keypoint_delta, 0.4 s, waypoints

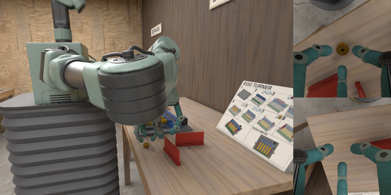R 49 222 535, 0 100 0, 41 0 91, 34, tips 0 -25 147, 22 12 146, -22 13 146. L -10 341 751, 0 100 0, -24 0 97, 40, tips 0 28 146, 24 -14 147, -24 -14 147. Base. Camera 387, 0 21 98, 100 2 0

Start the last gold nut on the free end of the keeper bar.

R500500500498500496502500504t500501500i499500500m501499500 L500532501499501503501501494t500500500i500500500m500500500 B500500500
